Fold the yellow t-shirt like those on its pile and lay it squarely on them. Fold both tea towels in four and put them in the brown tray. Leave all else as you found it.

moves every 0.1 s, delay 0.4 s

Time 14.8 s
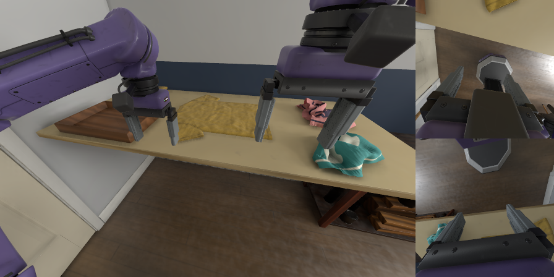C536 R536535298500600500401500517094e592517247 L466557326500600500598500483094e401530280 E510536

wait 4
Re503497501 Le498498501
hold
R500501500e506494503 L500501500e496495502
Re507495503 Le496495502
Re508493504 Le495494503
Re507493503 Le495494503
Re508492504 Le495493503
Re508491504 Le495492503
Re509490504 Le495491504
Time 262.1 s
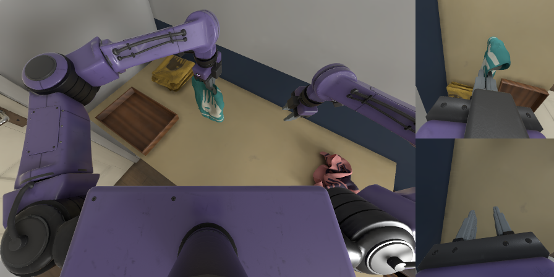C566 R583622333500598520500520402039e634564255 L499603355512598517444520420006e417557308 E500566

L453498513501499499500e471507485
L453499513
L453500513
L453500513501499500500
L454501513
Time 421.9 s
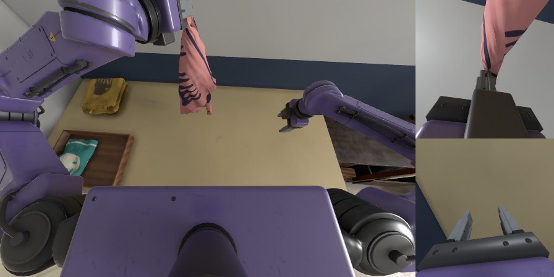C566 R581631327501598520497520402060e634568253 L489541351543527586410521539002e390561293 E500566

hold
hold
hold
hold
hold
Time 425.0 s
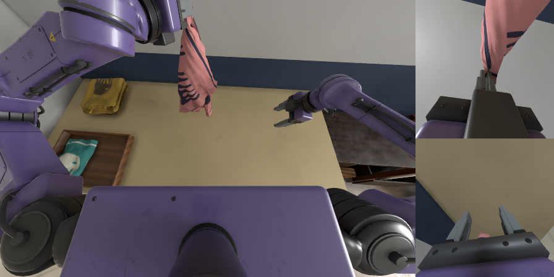C566 R573624331468592521490519402063e635569249 L489541351543527586410521539002e390561293 E500566

R483486507501501520500
R483486507501501519500
R483486507501501519500
R483485507501500520500
R483485507501500520500
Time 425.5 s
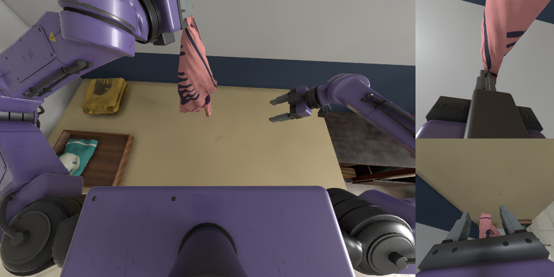C566 R565618334443579523485517403066e635570247 L489541351543527586410521539002e390561293 E500566

R483485507501500520503
R483485508502501520500
R482485508502501520500
R483486507501501520500
R483486507501500520500 L500500500500501500500
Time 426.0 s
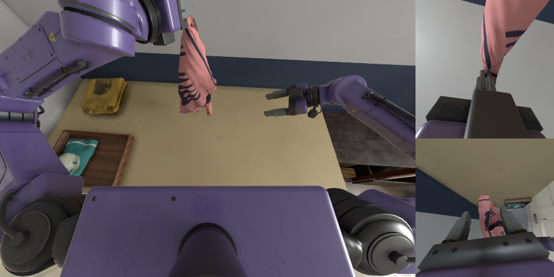C566 R557611338421557524479512403067e635570249 L489541351543527586410521539002e390561293 E500566

R483485507501500520500
R484485508501501519500
R485487507501501517500
R488489505501501514500
R491492503501501511500
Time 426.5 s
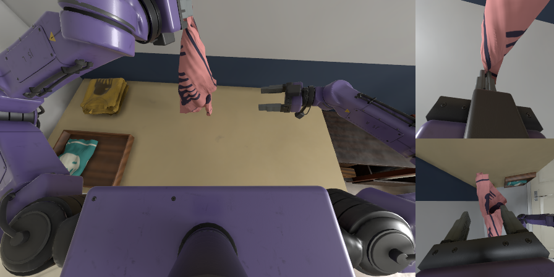C566 R550605341409533525476507403069e635569252 L489541351544527586410521539002e390561293 E500566

R494494502501500508500
R496497501500500505500
R498498501
hold
hold
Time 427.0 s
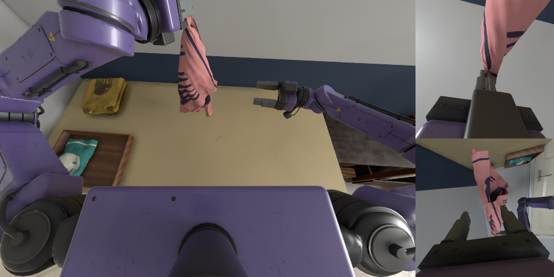C566 R545601343404511527474503404069e634568258 L489541351544527586411521539002e390561293 E500566

hold
hold
hold
hold
hold
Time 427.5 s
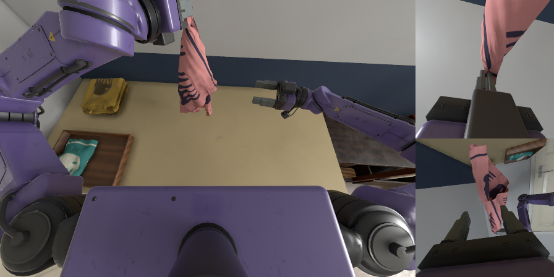C566 R544600344404510526474502404069e633568258 L489541351544527586411521539002e390561293 E500566

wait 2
R496499500500495500500 L500500499500504500500
R492498501500490500500e496498518 L500500498500508500500
R488497502500487501500e492496526 L500500497500511500500
R487496502499486501500 L500500497500512500500
R487496502499486501500 L500500497500512500500
R488496501500486500497 L500499496500512500500
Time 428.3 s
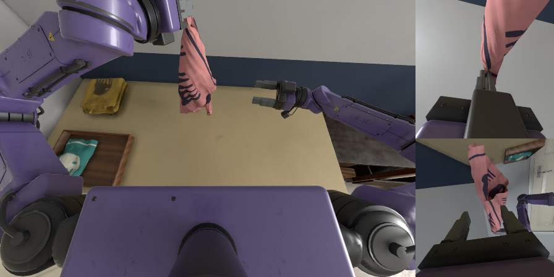C566 R544600344403509524476502403069e633568259 L489541351546527585411521541002e389561293 E500566

R488496501500486501500 L500499496500512500500
R488496501500486501500 L500499496500512500500
R488496502499486501500 L500500497500512499500
R488497502499486500500 L500500497500512499500
R488496502499486500500 L500500496500512500500e493503492
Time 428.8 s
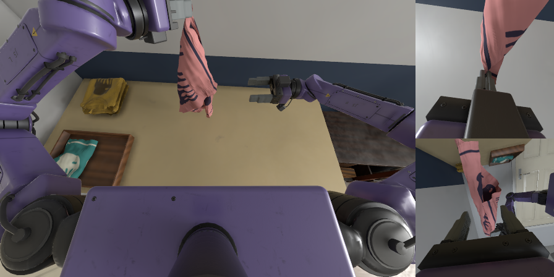C566 R538598344400509503497501400066e629565271 L490541350559527576420521556002e385564289 E500566

R488496501500486501497 L500499496501512500500e494500492
R489496501500486501500 L500499496501512500500
R489497502500486501500 L499499496500511499500
R490496502499486501500 L500500496500511499500
R489497502499486501500 L499499496500512500500
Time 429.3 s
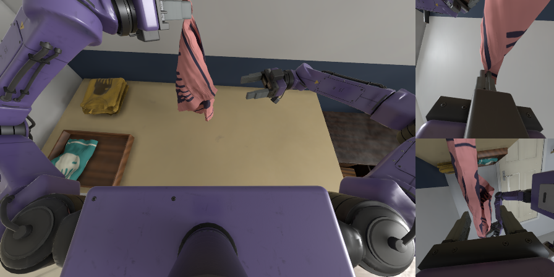C566 R533597345402508482518500402063e622564282 L490541348572527564431521569002e383567285 E500566

R490497502499486501500 L500500496500512500500
R489497502500486501497 L499500495500512500500
R490496502500486501500 L500500495500512500500
R490496501500486500500 L499499496500511500500
R493497501500490500500 L500499497500508500500
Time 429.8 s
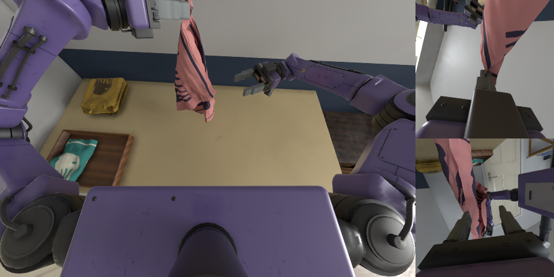C566 R529595346408506462538500408063e613564293 L489540346582527551443521580002e381567283 E500566

hold
hold
hold
hold
hold
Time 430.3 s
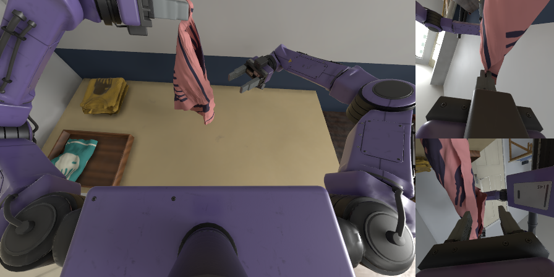C566 R525594346417506444556500417060e601566302 L489540345589527538456521588002e382570284 E500566

hold
hold
hold
hold
hold
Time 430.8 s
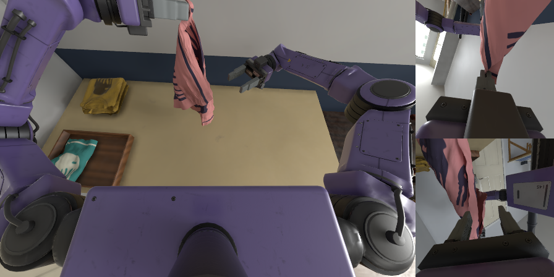C566 R525594347417505445556500417060e601566303 L489540345589527538456521588002e382570284 E500566

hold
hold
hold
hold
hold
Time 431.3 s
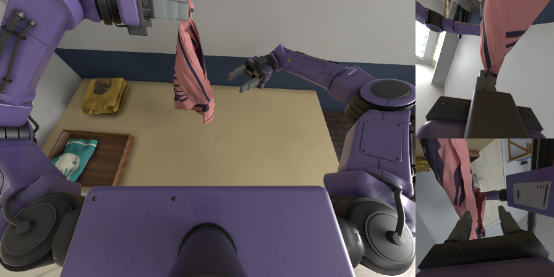C566 R525594347417505445556500417060e601566303 L489540345589527538456521588002e382570284 E500566

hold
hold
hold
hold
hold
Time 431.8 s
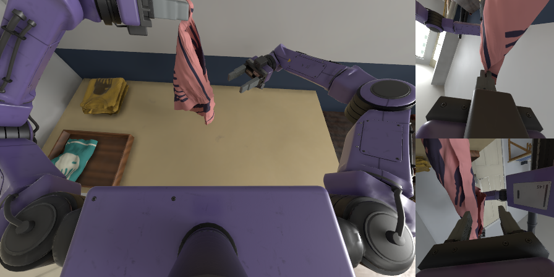C566 R525594347417505445556500417060e601566303 L489540345589527538456521588002e382570284 E500566

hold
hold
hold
R491499494495500496491
R483497489490500492482
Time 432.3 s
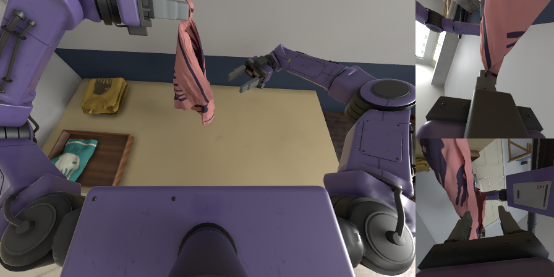C566 R525594347417505445556500417060e601566303 L489540345589527538456521588002e382570284 E500566

R475495484487499488500
R474495483486499487490
R474495483486499487500
R475496484487500487500
R475498484491500491500
